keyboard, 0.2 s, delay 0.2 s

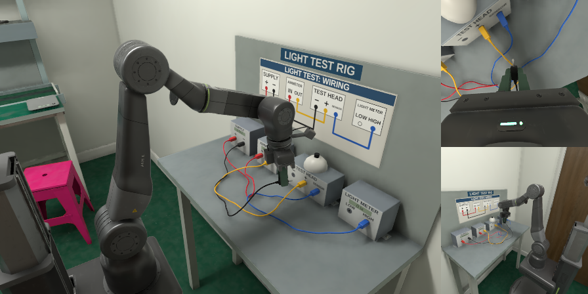R 168 549 762, 13 99 0, 13 -2 -99, 14. Base. Camera 1537, -2 49 87, 100 4 0

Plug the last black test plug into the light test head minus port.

> d11 f30 w39 q9 x14
